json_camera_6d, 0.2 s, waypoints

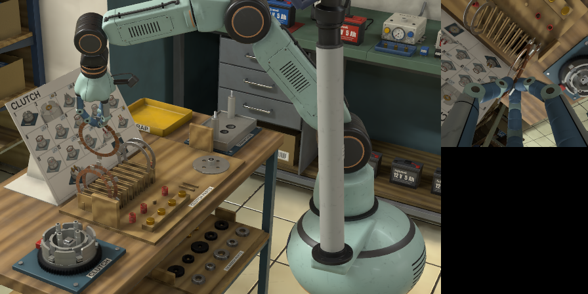R -301 -64 1796, -6 74 67, -35 61 -71, 1, tips 0 -10 147, 6 4 146, -6 4 146. Base. Camera 1049, 3 -89 -46
{"arm": {"position": [-0.301, -0.064, 1.796], "rotation": [0.936, 0.273, -0.220, -0.346, 0.613, -0.711], "gripper": 0.001, "thumb": [0.000, -0.010, 0.147], "index": [0.006, 0.004, 0.146], "middle": [-0.006, 0.004, 0.146]}, "base": [0.000, 0.000, 0.000]}

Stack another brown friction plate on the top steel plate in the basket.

{"arm": {"position": [-0.304, -0.049, 1.757], "rotation": [0.957, 0.264, -0.118, -0.277, 0.720, -0.636], "gripper": 0.000, "thumb": [0.000, -0.001, 0.142], "index": [-0.002, -0.002, 0.140], "middle": [0.004, -0.002, 0.140]}, "base": [0.000, 0.000, -0.001]}
